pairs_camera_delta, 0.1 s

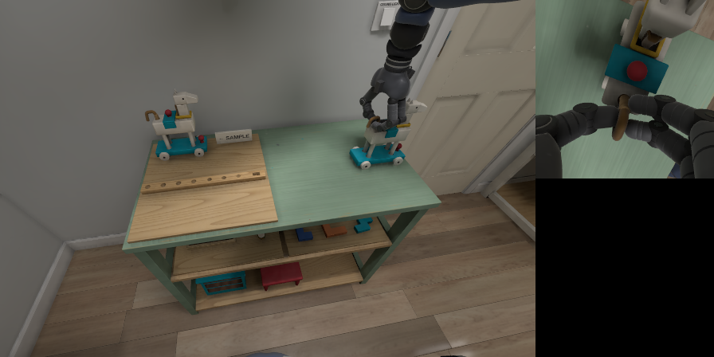R 345 -174 744, 5 65 75, 46 66 -60, 5, tips 0 -16 158, 15 13 160, -15 11 159. Camera 589, 0 -68 -73

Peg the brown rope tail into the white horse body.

position x=+0 y=+6 z=+7 rotation rx=+0.1 ry=+0.0 rz=+0.1 grip=-1 thumb thumb_x=+0 thumb_y=+0 thumb_z=+0 index index_x=+0 index_y=-1 index_z=-1 middle middle_x=+0 middle_y=+0 middle_z=+0
